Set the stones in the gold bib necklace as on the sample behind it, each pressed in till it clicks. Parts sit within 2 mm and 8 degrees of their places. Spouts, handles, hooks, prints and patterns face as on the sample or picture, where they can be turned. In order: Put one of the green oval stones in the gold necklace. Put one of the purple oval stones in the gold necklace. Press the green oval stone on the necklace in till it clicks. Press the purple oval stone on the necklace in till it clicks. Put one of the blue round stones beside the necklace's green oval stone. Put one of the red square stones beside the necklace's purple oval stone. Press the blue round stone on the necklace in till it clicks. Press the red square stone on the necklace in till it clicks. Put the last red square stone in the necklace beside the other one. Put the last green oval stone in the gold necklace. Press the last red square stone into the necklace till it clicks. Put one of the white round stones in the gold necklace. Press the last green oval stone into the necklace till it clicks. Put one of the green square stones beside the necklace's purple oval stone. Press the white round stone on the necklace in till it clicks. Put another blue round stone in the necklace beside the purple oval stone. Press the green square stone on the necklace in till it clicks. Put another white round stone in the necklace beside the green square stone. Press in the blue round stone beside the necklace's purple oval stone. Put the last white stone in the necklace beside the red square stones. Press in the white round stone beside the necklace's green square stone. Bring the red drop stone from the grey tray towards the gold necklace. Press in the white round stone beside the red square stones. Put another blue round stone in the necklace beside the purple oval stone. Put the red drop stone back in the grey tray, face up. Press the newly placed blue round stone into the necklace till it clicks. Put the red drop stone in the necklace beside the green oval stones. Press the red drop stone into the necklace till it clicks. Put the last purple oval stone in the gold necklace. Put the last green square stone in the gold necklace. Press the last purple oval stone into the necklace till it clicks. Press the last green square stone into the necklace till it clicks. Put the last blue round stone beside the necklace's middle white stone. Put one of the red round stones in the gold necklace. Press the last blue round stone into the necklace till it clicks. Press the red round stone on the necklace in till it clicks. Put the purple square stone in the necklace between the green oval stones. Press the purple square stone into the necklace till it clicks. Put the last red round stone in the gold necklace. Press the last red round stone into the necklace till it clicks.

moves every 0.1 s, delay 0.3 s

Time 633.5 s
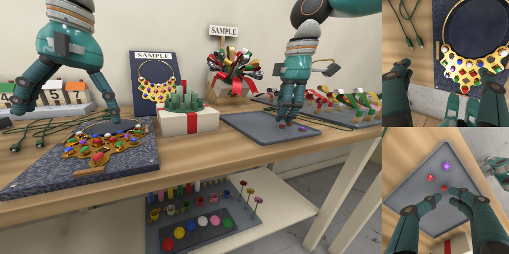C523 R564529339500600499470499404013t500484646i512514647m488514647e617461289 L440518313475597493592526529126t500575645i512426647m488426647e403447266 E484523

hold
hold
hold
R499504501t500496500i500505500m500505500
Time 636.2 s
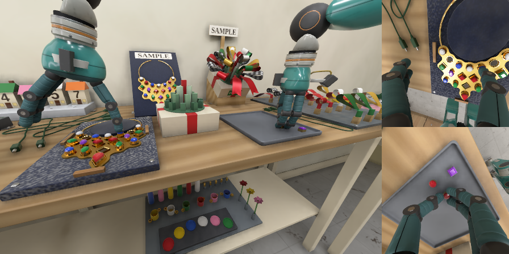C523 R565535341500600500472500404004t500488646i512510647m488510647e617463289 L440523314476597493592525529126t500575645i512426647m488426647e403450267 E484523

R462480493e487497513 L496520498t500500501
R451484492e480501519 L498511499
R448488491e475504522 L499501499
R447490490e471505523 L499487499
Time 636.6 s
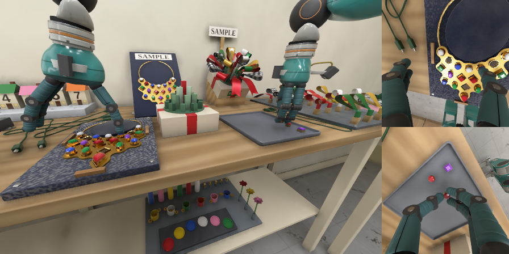C523 R561529340500600500471500404004t500489645i512510647m488510647e616462290 L440525314480598496593520530126t500575645i512426647m488426647e400452266 E484523

R446491489e467505523 L495475497
R446491488500500501500 L487473495
R446492487 L477481493
R445494488 L465490491
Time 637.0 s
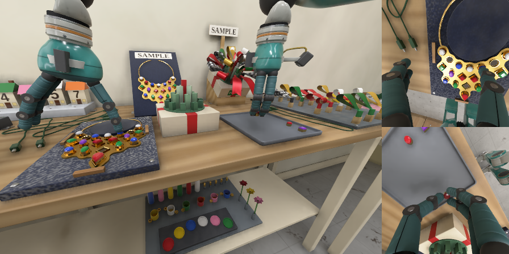C523 R539523334501600500472500404004t500489645i512510647m488510647e605463299 L439523313479598493593522529126t500575646i512426647m488426647e401450265 E484523

R445495490 L457495489
R446496491 L453500487e473495473
R446496490e450499511 L454500487
R446498490e449498508 L457500488
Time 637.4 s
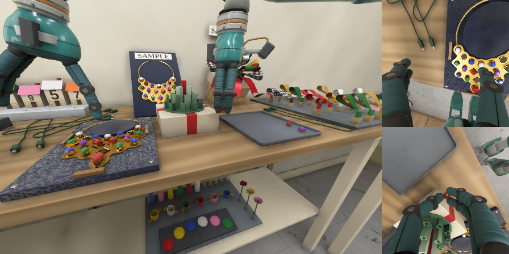C523 R519520330500600500472500404004t500489645i512510647m488510647e587466309 L432515311476597493592525529126t500575646i512426647m488426647e395445260 E484523

R445499491e448499504 L459500489
R446504491e447502501 L466502491
R445504492 L473500493
R446508492 L482501495
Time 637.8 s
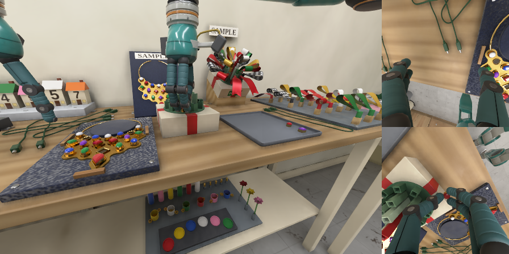C523 R492518325500600500472500404004t500489645i512510647m488510647e565466313 L410514305476597493592525529126t500575646i512426647m488426647e384444248 E484523

R447509492 L489499497500500501500
R448511491 L495500499
R450511492
R457511493
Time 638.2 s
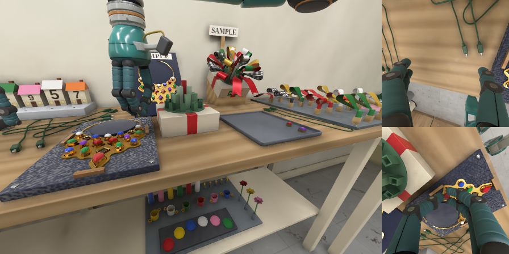C523 R468520321500600500472500404004t500489645i512510647m488510647e542467312 L398514301476597492592525529126t500575646i512426647m488426647e379444241 E484523

R466511495
R479509497
R489507498
R496505500
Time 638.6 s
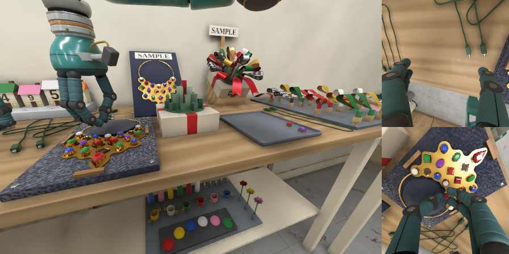C523 R446524317500600500472500404004t500489645i512510647m488510647e520469304 L397514301475597492592526529126t500575646i512426647m488426647e379444240 E484523

R499503500
hold
hold
hold
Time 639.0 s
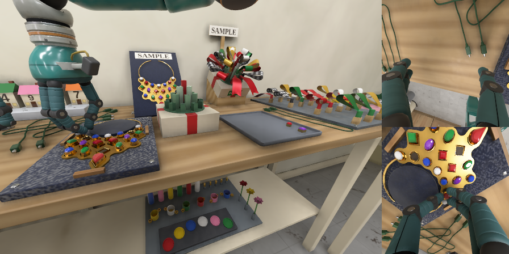C523 R440528316500600500472500404004t500489645i512510647m488510647e513470300 L397514301475597492592526529126t500575646i512426647m488426647e379444240 E484523

R500503501
R501507502
R501508501
R500506500
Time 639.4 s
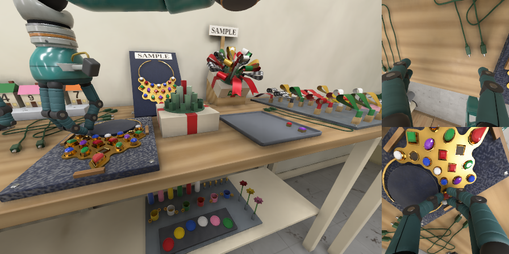C523 R440528316500600501472500404004t500489645i512510647m488510647e513470300 L397514301475597492592526529126t500575646i512426647m488426647e379444240 E484523

hold
R500502500
hold
hold
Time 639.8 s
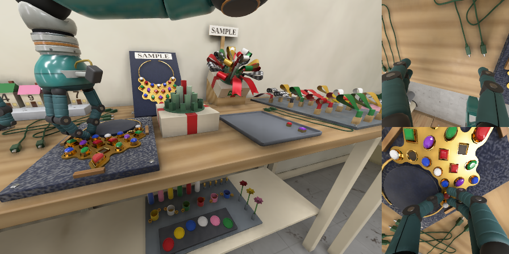C523 R440531316500600500472500404004t500489645i512510647m488510647e513472300 L397514301475597492592526529126t500575646i512426647m488426647e379444240 E484523

Rt500502499
Rt500501500i500499500m500499500
Rt500499500i500501500m500501500
Rt500498500i500503500m500503500
Rt500497500i500504500m500504500
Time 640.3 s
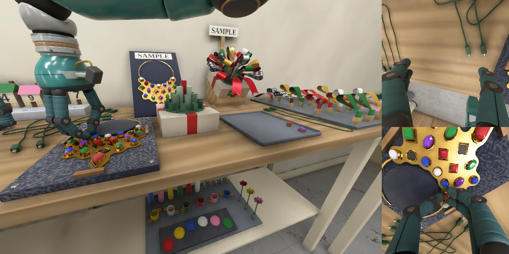C523 R440531316500600500472500404004t500488645i512510646m488510647e513472300 L397514301475597492592526529126t500575646i512426647m488426647e379444240 E484523

Rt500497500
Rt500498500
Rt500498500m500502500
R500499500 L501500500
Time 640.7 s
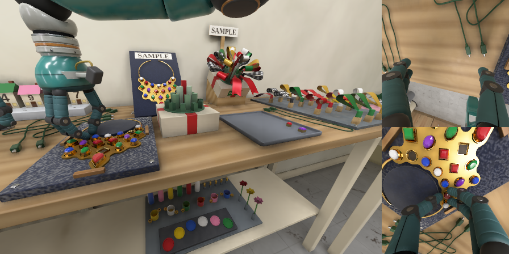C523 R440531317500600500472500404009t500486646i512512646m488512646e513472300 L397514301475597492592526529126t500575646i512426647m488426647e379444240 E484523

R503493500t500498500 L506500502
R508487499e510490507 L514500505
R525487497499502500500 L526500509
R541490495499503500500 L535500512
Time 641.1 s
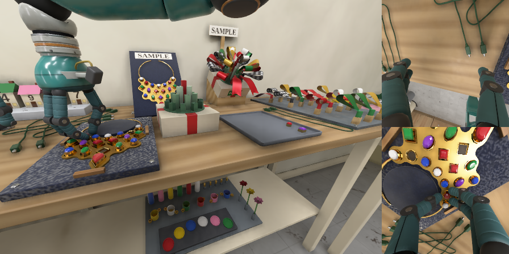C523 R440531316500600500472500404012t500485645i512514647m488514646e513472300 L397514301475597492592526529126t500575646i512426647m488426647e379444240 E484523

R551494495500503500500 L540501513
R553495495500503500500t500501500 L538503512
R554496496499503499500 L531506510
R554497499499503499500e553497510 L523508507
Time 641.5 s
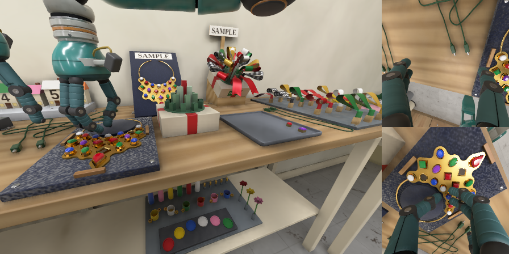C523 R451526315500600500469500405013t500484645i512514647m488514646e525470307 L407514305475597493592526529126t500575646i512426647m488426647e383444247 E484523

R554498502499503500500 L514508504
R554499504500503500500 L506507502
R553499506500502499500 L502504501
R553501508499502499500 L500502500
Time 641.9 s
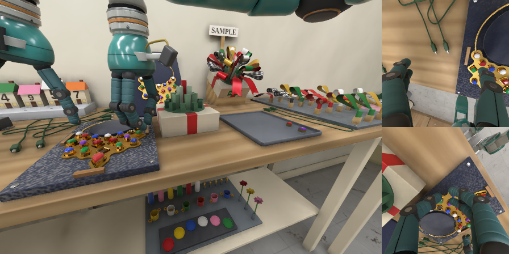C523 R477524314499600500465500406012t500485645i512514647m488514646e549470313 L421516309475596492592526529126t500575646i512426647m488426647e391446256 E484523

R553502511499502499500
R553502512500502499500
R553502512500502500500e548492484 L500500500
R552502513500503500500e546490481 Le501497500
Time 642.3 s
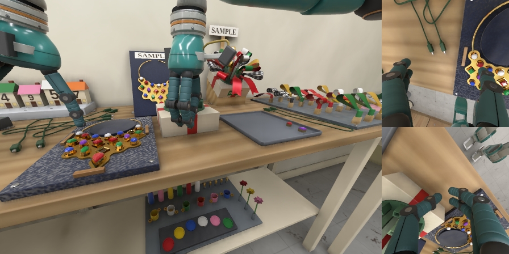C523 R500524317499600500461500408012t500485645i512514647m488514646e572469313 L422518310475596492592526529126t500575646i512426647m488426647e392447257 E484523

R552502513
R552501512500502500500
R553502512500502499500
R552501512500502499500
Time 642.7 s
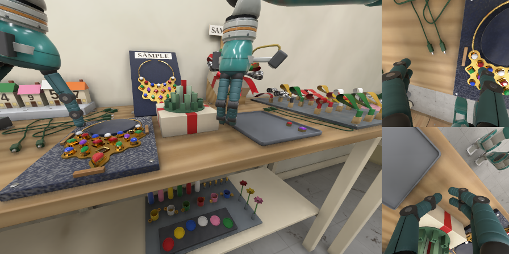C523 R523525323500600500458500409012t500485645i512514647m488514646e594467306 L422518310475596493592526529126t500575646i512426647m488426647e392446257 E484523

R552502512500502500500
R552503512500503500500
R552504512
R549505511500502500500
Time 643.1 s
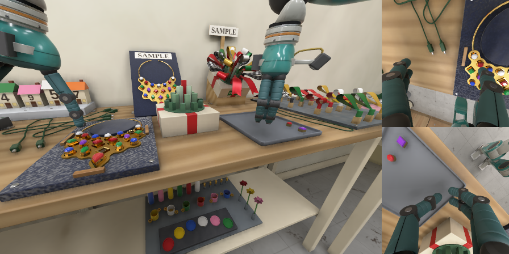C523 R546525328500600500455500411012t500485645i512514647m488514646e611463295 L422518310475597492592526529126t500575646i512426647m488426647e392446257 E484523

R541507510500502500500
R532509508
R520509505500501499500
R510508502
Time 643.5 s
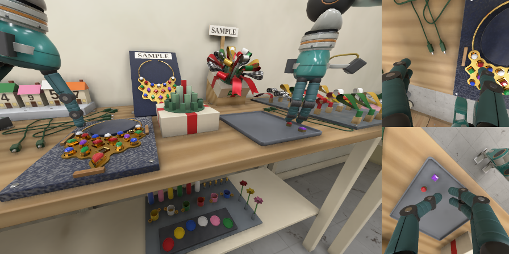C523 R568527333499600500452500412012t500485645i512514647m488514646e621458283 L422518310475596492592526529126t500575646i512426647m488426647e392446257 E484523

R503505501
hold
R500501500
hold
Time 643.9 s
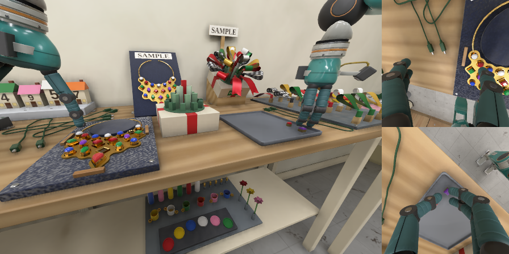C523 R576531335500600500451500413012t500485645i512514647m488514646e624457280 L422518310475596492592526529126t500575646i512426647m488426647e392446257 E484523

hold
hold
R500500502t500495500i500505500m500505500
R500500504500501500500
R500502504
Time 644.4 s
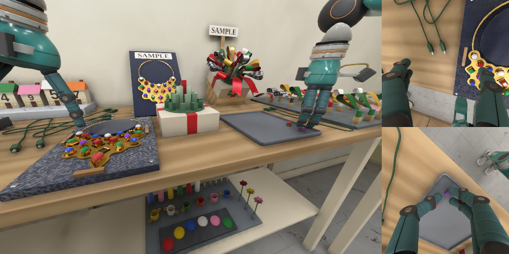C523 R576531335500600500451500413012t500485645i512514647m488514646e624457280 L422518310475596492592526529126t500575646i512426647m488426647e392446257 E484523

R500503502
R500503502e500498500
R499502503e499498501
R498501505
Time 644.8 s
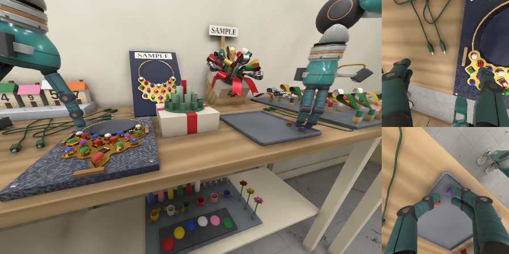C523 R576532336500600500450500413021t500480645i512518647m488519646e623458281 L422518310475596492592526529126t500575646i512426647m488426647e392446257 E484523

R498501505
R498500505
R499499504
R500499499
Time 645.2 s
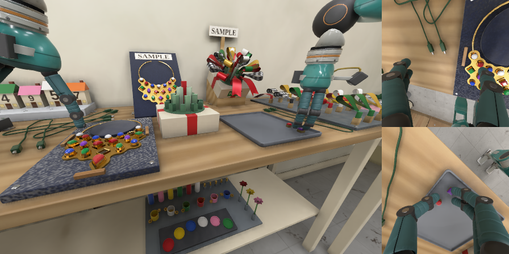C523 R575533338500600500450500413022t500480645i512519647m488519646e623459282 L422519310475596492592526529126t500575646i512426647m488426647e392446257 E484523

R501498494
R501497493
R500498495
hold
